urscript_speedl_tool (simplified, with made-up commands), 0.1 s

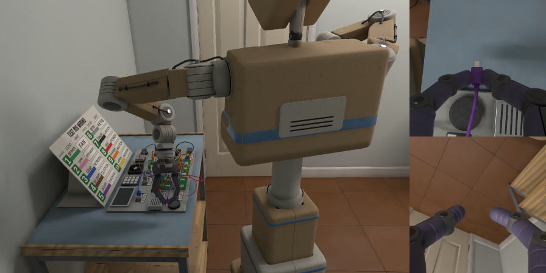R 437 540 1277, -7 98 16, -89 0 -45, 26, tips 0 -21 146, 0 21 147. L -167 697 903, 0 88 -48, -100 -3 -6, 5, tips 0 10 145, 0 -11 145. Base. Camera 772, -2 45 89, 100 5 0

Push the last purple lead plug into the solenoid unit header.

right: speedl(in_tool([0.000, 0.000, 0.000, 0.00, 0.00, 0.00]), a=5)
right: rq_move(203)
right: set_thumb([0.000, 0.000, 0.000])
right: set_index([0.000, 0.000, 0.000])
left: speedl(in_tool([0.063, 0.002, -0.096, 0.00, 0.00, 0.00]), a=5)
left: rq_move(255)
left: set_thumb([0.000, 0.000, 0.000])
left: set_index([0.000, 0.000, 0.000])
set_base([0.000, 0.000, 0.00])
